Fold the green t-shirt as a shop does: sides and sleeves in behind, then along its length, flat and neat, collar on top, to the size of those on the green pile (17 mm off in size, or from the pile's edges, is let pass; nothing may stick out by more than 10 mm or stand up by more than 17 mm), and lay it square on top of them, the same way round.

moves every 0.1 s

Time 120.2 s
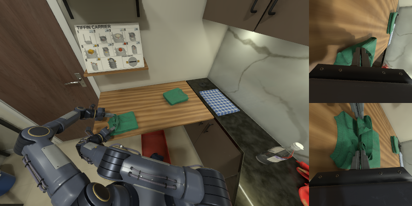C546 R428671350533550580557422525003e469600274 L419671379578554531554416511002e383600293 E493546

R500499499 L500499499
R500499498 Le498504498
R499499498 L498499498
R497499496 L496498497
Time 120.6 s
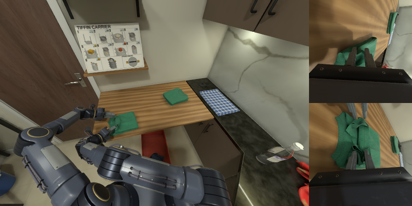C546 R427671349533550580557421525020e469601274 L418672379578554531554416511020e383601293 E493546

R494498495 L493497496
R490496492 L488496494
R488496490 L484495493
R487495488 L482494492
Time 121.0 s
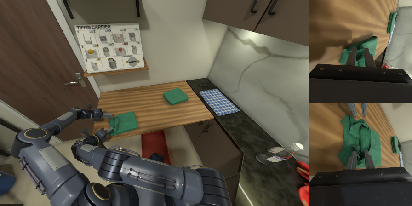C546 R423670346533550580557421525020e468604273 L413670377578554531554416511020e382600291 E493546

R486492486500500500500 L481492491
R486486482 L478486490
R488482480 L479481490
R494488486 L488486494
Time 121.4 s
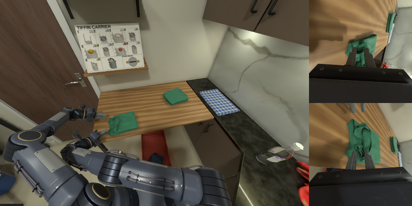C546 R417665339533550580556421525020e467607270 L404665373578554531554416511020e380598288 E493546

R499495495
hold
L501499499
R503499500 L501498498501500500503
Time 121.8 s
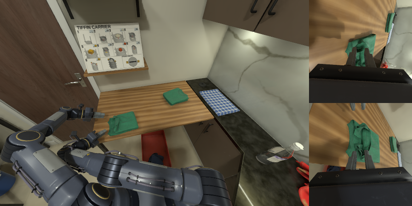C546 R416664338533550580556421525020e467608270 L403664373578554531554416511020e380598287 E493546

R507497500499498502500 L503497499502502502500
R512495500497496503497 L506495499503505504504
R516493500496495504500 L508493499504507505500
R518494500495494505500 L508493499505508505505
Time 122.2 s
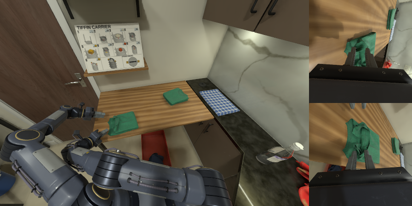C546 R420663339527554580558425531020e469594268 L404663373577556529558419504024e381596288 E493546

R518494501495494505500 L508494499505508506500
R519494502495493505500 L509493499506509507503
R520495503495493506500 L510493499506510507500
R521495503494493506497 L511494498506510507503
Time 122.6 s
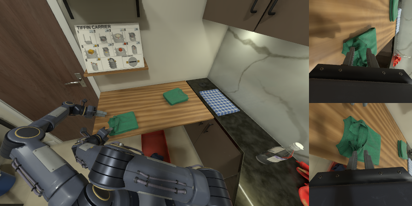C546 R428661340514561578560432542017e476577267 L408660373575561523565425489030e383593289 E493546

R520495504493492506500e521468509 L512494498506510508500
R520495506493491506500e522470511 L512494498507511508504
R520497507494492507500e521475510 L512495498507512508500
R519498507493492507497e521478511 L513496498507512509504
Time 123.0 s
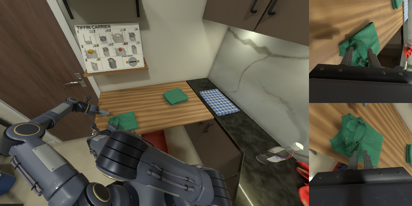C546 R436659343498569572560443556014e485564270 L412658372571568517570435470037e385588290 E493546

R519499509493491507500e521480513 L514497498508512509500
R518499510493490507500e519483514 L515497498508512509504
R517501511493490508500e518486516 L514498497507513509500
R516501512493491508500e518489519 L515499497508513509503
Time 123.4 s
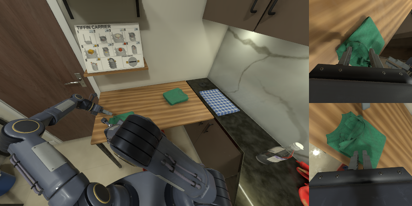C546 R443659347480575563556456570011e494556276 L418658371564576513570449450045e388584291 E493546

R516503513493491507500e517493522 L516500497508513509500
R514503514493490507497e518495526 L515500497507512509504
R512504515493491507500 L515501498507512509500
R512506516493491507500 L515502497508512509503
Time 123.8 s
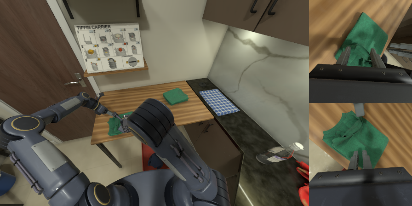C546 R449661354464579550549470582011e501554286 L424658371556582510565465432052e391579292 E493546

R510507515493491507500 L516503497507512508500
R509508515493491507500e554510564 L515503497507511508504
R508507515494492506500e568520570 L514503498506509507500
R507505514496494505500e569529562 L513503497505508506500
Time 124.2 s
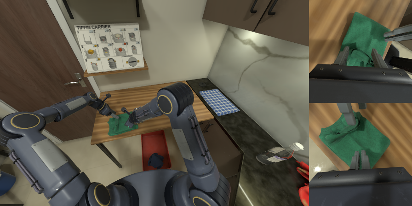C546 R452665360451579537540483590006e522558311 L430660370547587511556480419059e393576292 E493546

R505504513496494505495e564537553 L512504497505508506500
R505506514495494506500 L512504497505509506500
R505508515494493506500 L512504497505509506505
R504508515495493506500 L512505497505509506500
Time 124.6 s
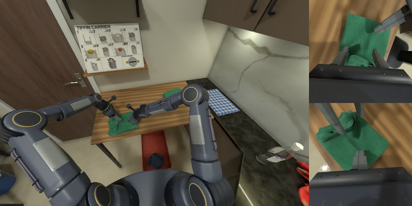C546 R454668367442577526533492594000e547576330 L435662369541590512546490412064e395574293 E493546

R504507514496494505500 L512504497505508506500
R502506512497495505500 L511504497505507505500
R502505509497496504500 L509502498503505503500
hold
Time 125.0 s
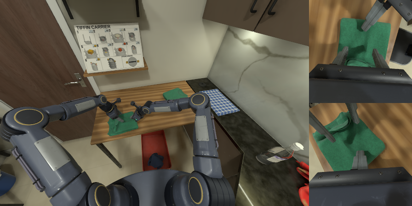C546 R455670373436574517526500597000e559594337 L439664368536592513537499407064e398572294 E493546

R500500500
L500500498501500500500
hold
L501499499
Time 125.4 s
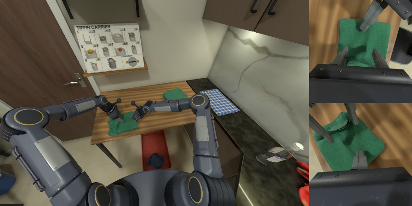C546 R455671373435574517525500597000e560595337 L440664368536592514536500407064e398572294 E493546

R501501499
R501505499
R501508499
R501508500
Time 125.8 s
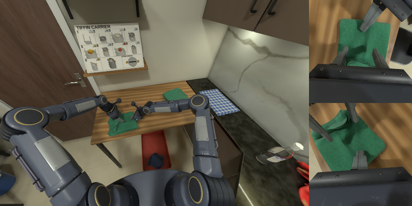C546 R455673373435574517525500597000e559596337 L440664368536592514536500407064e398572294 E493546

R500506499
R500504499
R501502499
R501501499
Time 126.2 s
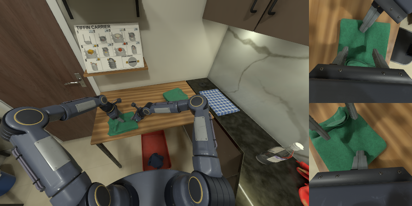C546 R455675373435574517526500597000e559597338 L440664368536592514536500407064e398572294 E493546

R501501499
R500501499
R501501499
R501501499
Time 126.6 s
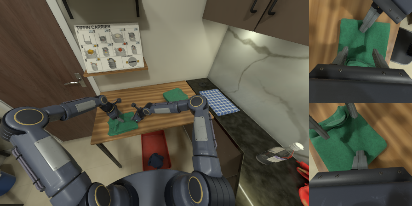C546 R455676373435574517525500597000e559598338 L440664368536592514536500407064e398572294 E493546

R501502499
hold
R500501499
R501501499
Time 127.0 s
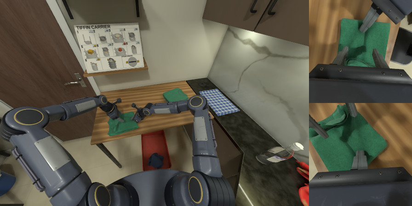C546 R455677373435574517525500597000e559598338 L440664368536592514536500407064e398572294 E493546

R501502499
hold
hold
hold
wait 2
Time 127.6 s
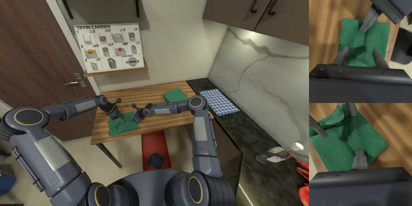C546 R455677373435574517525500597000e559598338 L440664368536592514536500407064e398572294 E493546

R500501499 L500505499
L500511499499500501500
L499514499
R501500499 L499514499
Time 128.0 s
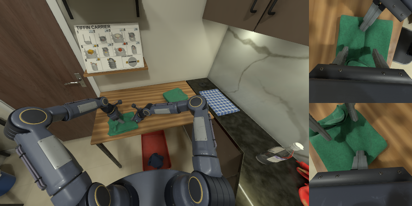C546 R455677373435574517525500597000e558598338 L439669368535593513536499407064e398574296 E493546

L499513499
R501501499 L499512499
L495508498
L491503496
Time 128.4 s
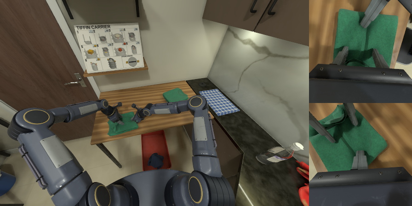C546 R455677373435574517525500597000e558598338 L437674367535593513536500407064e397577297 E493546

L489501494500500501500
L490500495
L490500495
L489500495
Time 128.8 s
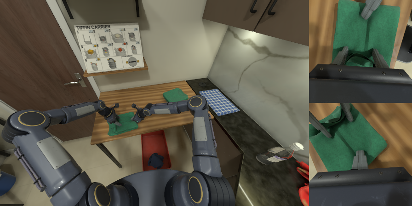C546 R455677373435574517525500597000e558599338 L433674365534593513536500407064e395577295 E493546

L489500495
L489500496500500500503
L490500496500500500503
L491500496500500500503
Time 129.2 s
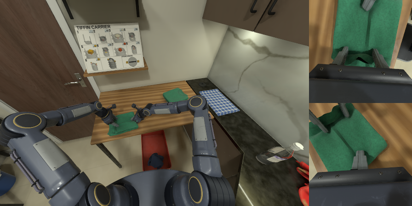C546 R455677373435574517525500597000e559599338 L428675364534593513536500407067e393577292 E493546

L492500495500500500503
L492500495
L492500496
L491501496
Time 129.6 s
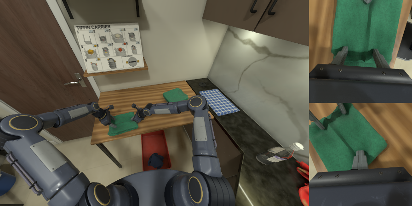C546 R455677373435574517525500597000e559599338 L424675362535593513536500407067e391577291 E493546

L491501496
L491500495
L491500495
L491500495500500500503
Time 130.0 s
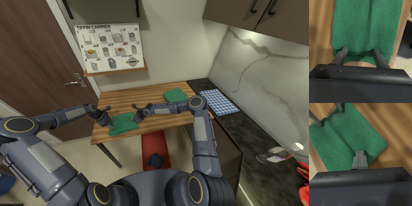C546 R455677373435574517525500597000e559599338 L420676361535593513536500407067e389577289 E493546

L491500496
L491500496
L491500495
L491500495
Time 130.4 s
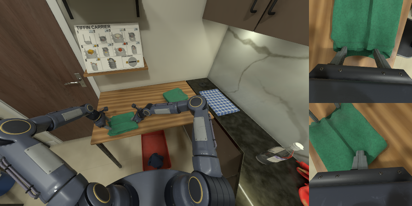C546 R455677373435574517525500597000e559599338 L415676359535593513536500407070e387578287 E493546

L491500495
L491500496
L490499496e494505495
L489499495
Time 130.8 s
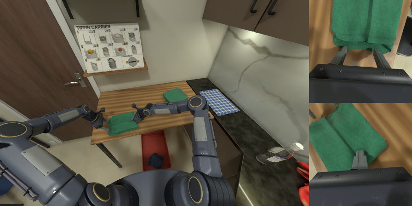C546 R455677373435574517525500597000e559599338 L411676357535593513536500407070e385579284 E493546

L488499494
L489497495500500500496
L493490497
L499483499500500500489
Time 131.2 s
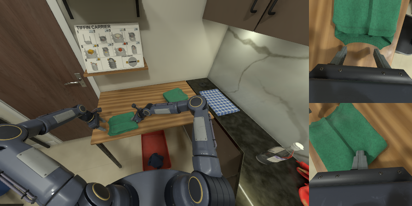C546 R455677373435574517525500597000e559599338 L406674356535593513536500407070e384578281 E493546

L502479499
L503479500500500500492
L508480502
L514482504500500500496
